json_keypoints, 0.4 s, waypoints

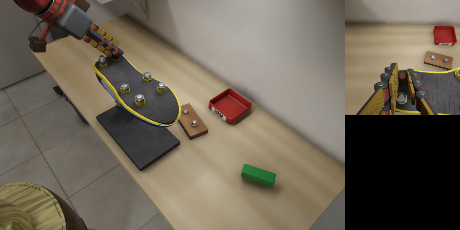R 464 146 246, 58 8 -81, 14 -99 0, 17. Camera 255 -395 632, 39 54 -75, 81 -59 -1
{"arm": {"points": [393.5, 136.2, 342.9, 461.0, 164.2, 246.0, 466.3, 128.0, 246.1]}}

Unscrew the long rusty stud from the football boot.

{"arm": {"points": [397.1, 173.0, 342.8, 472.5, 172.2, 245.9, 454.3, 123.9, 245.9]}}
